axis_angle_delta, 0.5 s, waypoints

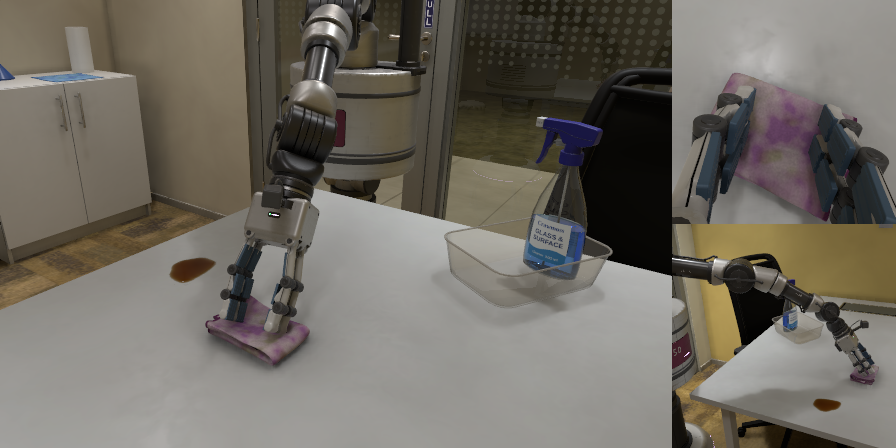R 753 326 41, 58 11 -81, 19 -98 0, 54. Camera 1185 738 418, -77 -51 -39, -56 83 2

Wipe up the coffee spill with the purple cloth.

position: 0.0 -0.1 -0.4; rotation: -0.01 0.84 -0.55 0.1; gripper: 4.4
